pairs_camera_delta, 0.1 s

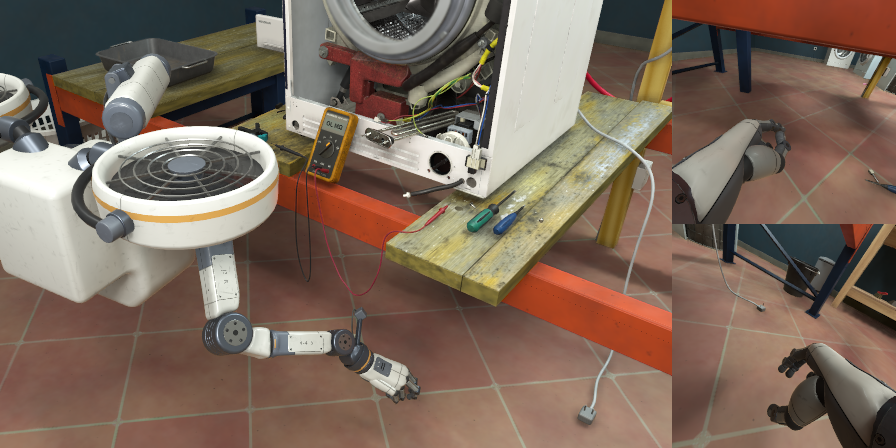R 145 393 1446, 20 69 69, 93 9 -36, 48, tips 14 15 125, 24 79 125, 7 79 125, -10 40 66, -21 39 59. L -374 85 1718, 71 64 30, -20 59 -79, 0, tips 33 -78 94, 28 -110 122, 6 -40 64, -10 -38 59, -22 -38 55. Camera 1238, 1 -85 -53

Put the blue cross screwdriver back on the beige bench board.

R: position x=-1 y=-4 z=+37 rotation rx=-0.4 ry=-7.6 rz=-3.8 grip=+1 thumb thumb_x=+0 thumb_y=+0 thumb_z=+0 index index_x=+0 index_y=+0 index_z=+0 middle middle_x=+0 middle_y=+0 middle_z=+0 ring ring_x=+0 ring_y=+0 ring_z=+0 little little_x=-1 little_y=+0 little_z=+0 | L: thumb thumb_x=+0 thumb_y=+0 thumb_z=+1 index index_x=+0 index_y=+0 index_z=+0 middle middle_x=+0 middle_y=+0 middle_z=+0 ring ring_x=+0 ring_y=+1 ring_z=+0 little little_x=+0 little_y=+0 little_z=+0
